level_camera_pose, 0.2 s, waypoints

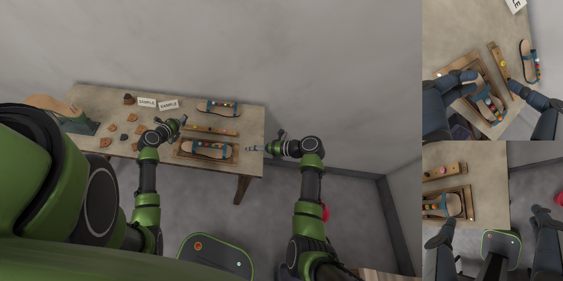R 235 809 419, -21 92 32, 95 26 -15, 126, tips 0 -75 146, 12 74 147, -12 74 147. L -145 793 535, 17 84 51, 59 -50 63, 45, tips 0 32 129, 12 -30 130, -12 -31 130. Camera 922, 0 86 51, 100 0 0
R559702355479592532595526485126t500500500i500500500m500500500 L464698384517584551559450563045t500500500i500500500m500500500

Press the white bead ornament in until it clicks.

L458697385520573565556437553045
